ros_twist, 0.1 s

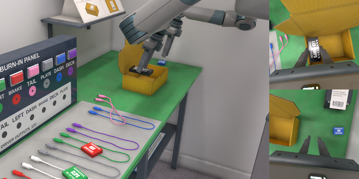R 608 -369 112, 19 9 -98, 20 -98 -5, 32. L 567 -66 116, 32 6 -95, 16 -99 -1, 49. Base. Camera -193 1144 629, 50 -77 -40, -82 -57 7

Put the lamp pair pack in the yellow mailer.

right_twist: {linear: {x: 0.000, y: -0.003, z: -0.001}, angular: {x: 0.00, y: 0.00, z: 0.00}}
right_gripper: {position: 0.032}
left_twist: {linear: {x: 0.007, y: -0.025, z: 0.002}, angular: {x: 0.00, y: 0.00, z: 0.00}}
left_gripper: {position: 0.046}
cmd_vel: {linear: {x: 0.000, y: 0.000}, angular: {z: 0.00}}
